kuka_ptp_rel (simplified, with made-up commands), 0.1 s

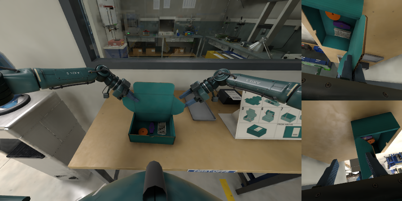R joints 91 47 -101 79 -43 60 -74, 542 -162 169, 2 71 -70, -100 2 0, 65. L joints 99 39 -112 82 -36 53 -72, 533 90 181, -1 -71 -70, 100 -2 0, 3. Torso joints 450. Base. Head 2 40. Camera 114 2 527, 77 2 -64, 3 -100 0

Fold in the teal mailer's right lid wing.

R: PTP_REL {A1 0.25, A2 -0.03, A3 -0.17, A4 1.90, A5 -0.68, A6 -1.33, A7 1.59}
R: GRIP(65.2)
L: GRIP(0.0)
